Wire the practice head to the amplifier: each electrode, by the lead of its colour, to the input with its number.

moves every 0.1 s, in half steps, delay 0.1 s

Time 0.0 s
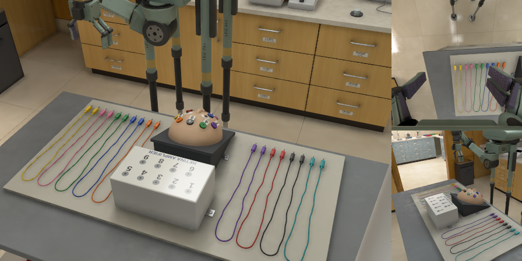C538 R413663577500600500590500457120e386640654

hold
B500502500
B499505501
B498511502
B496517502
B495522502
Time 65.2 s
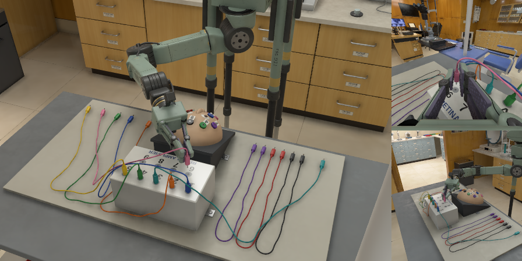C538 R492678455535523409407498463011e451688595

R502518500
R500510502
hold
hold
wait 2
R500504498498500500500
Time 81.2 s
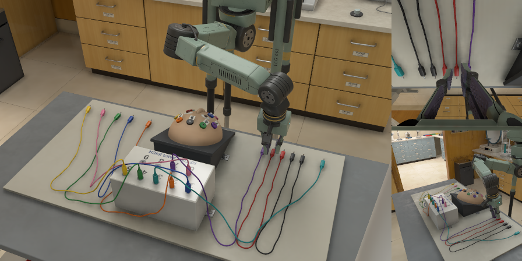C538 R556710496509597521408500538018e488649549

R502506502
R502514502500498502500
R502522502
R502522500
R500518500
R500514500
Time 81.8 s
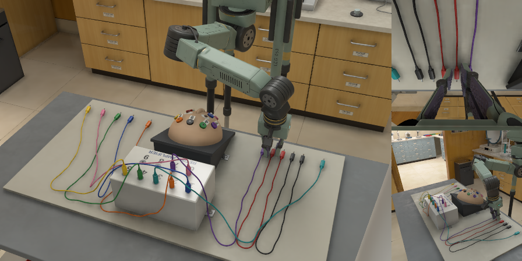C538 R556714496508597521407500537018e488651548

hold
hold
R500502500500500498482
hold
hold
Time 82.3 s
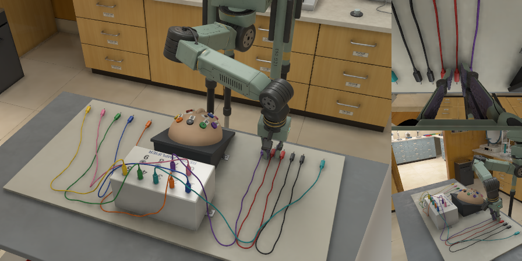C538 R556715496508597521407500538018e488651548

hold
hold
R500502500
hold
hold
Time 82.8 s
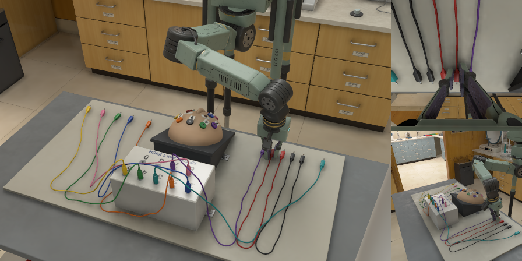C538 R556716496509597521407500538011e488651548

hold
hold
R498494498
R496484496
R487468489
R476458477498498500500
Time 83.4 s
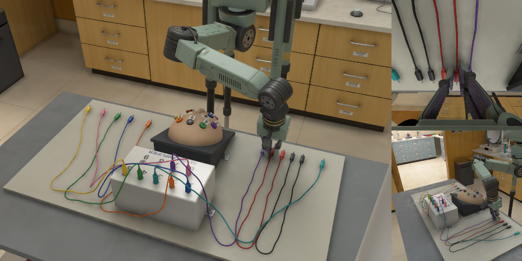C538 R556713496509597521407500537011e488651548

R462452462492494497500
R447450446485488492500
R435448431471480487500
R434446423458472483500
R437440415450470483500
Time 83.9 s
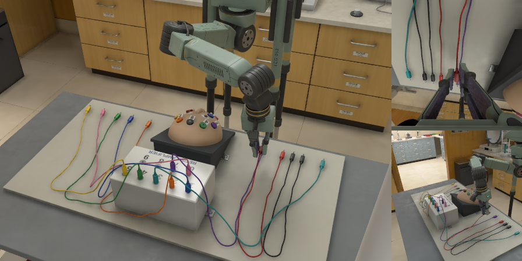C538 R542700482514599507404512525011e485648551

R449436414447472484500
R453430417445476486500
R452424422445480488500
R441422429443484490500
R432424436443488492500
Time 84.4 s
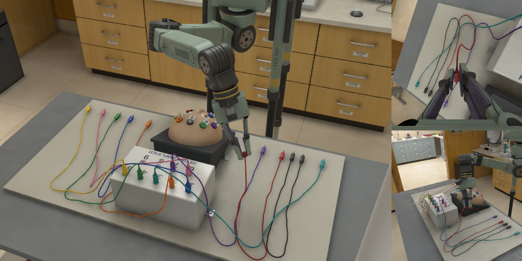C538 R528681460530589465405528491011e475650560

R423434450446492496500
R418444461448494498500
R416456479452496499500
R410468494456498501500
R404480512455500503500
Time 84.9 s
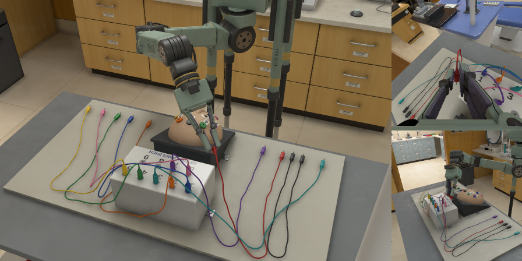C538 R506665450535562430406521473011e463658572

R401490524453502503500
R404498532455502503500
R418504536461500504500
R432510533471500505500
R442518532477502504500
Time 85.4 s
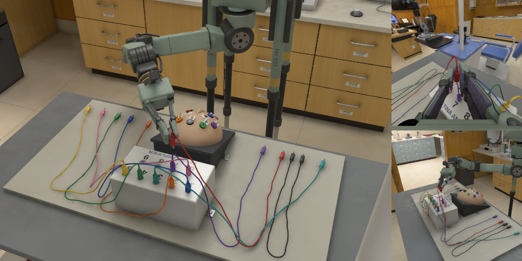C538 R481664457532532411405505468011e451678592

R461528524484502502500
R474540517490500503500
R483550510494500501500
R491554505
R496548502
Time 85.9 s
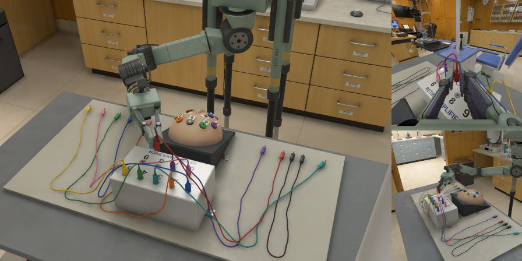C538 R472674463530522407405499469011e450694602

R500536502500500500500
R500526502
R500518500
hold
hold
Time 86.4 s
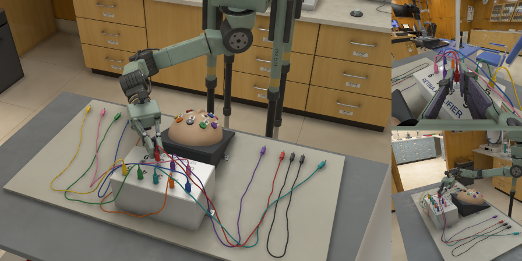C538 R472682463530522407405499469011e451700604

hold
hold
R500500500
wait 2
R500504500498500500500
R498508500498500502500
R498516500
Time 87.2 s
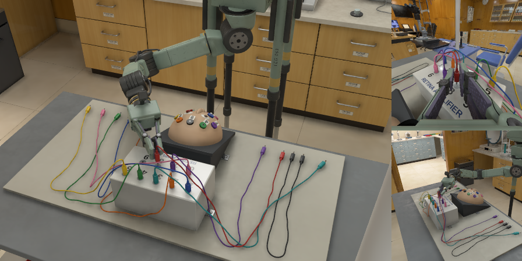C538 R472682463530522407405499469011e451700604

R500518500
R500512500
hold
hold
R500514498504498500500
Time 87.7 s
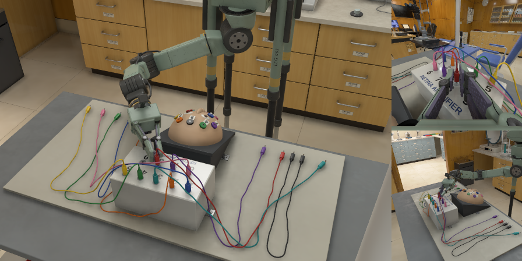C538 R472684463530521407405498469011e452703605

R502524496506498501500
R502530496506500501500
R503536494508500501500
R503534494
hold
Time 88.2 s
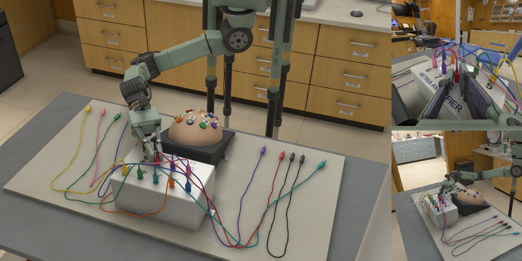C538 R472686463530522407405498469011e452704605

R502530496508498501500
hold
hold
hold
hold
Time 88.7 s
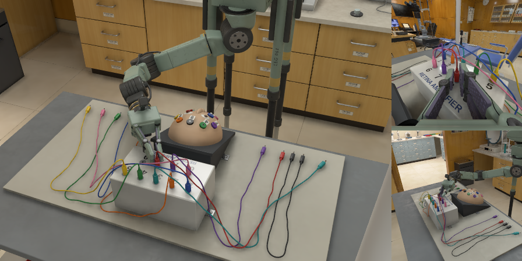C538 R472686463530521407405498468011e452704605

hold
hold
hold
hold
hold
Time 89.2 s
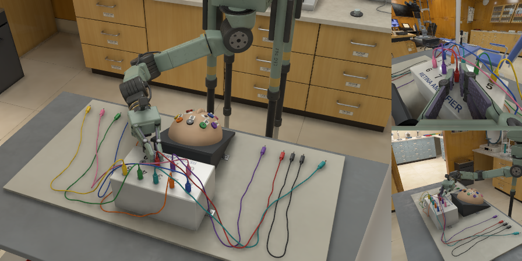C538 R472686463530521407405498468011e452704605

R502514498504500500510
R500502500500500500507
R500498500
hold
hold
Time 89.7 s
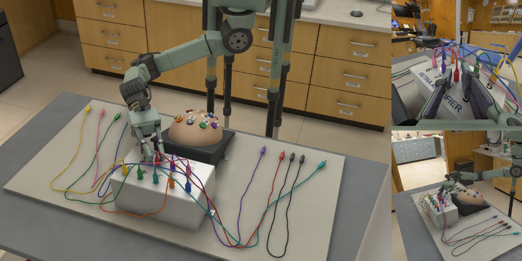C538 R472686463530521407405498468021e452704605

hold
R497500508
R494494517
R491484531
R488476537
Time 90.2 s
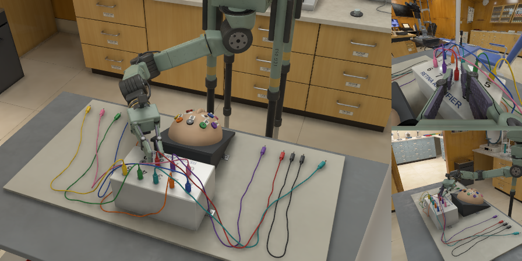C538 R471685465530521407405498468018e452704606

R491466531502500500500
R500462520506500501500
R514468516510500499500
R531476515514500499500
R548484519524500499500
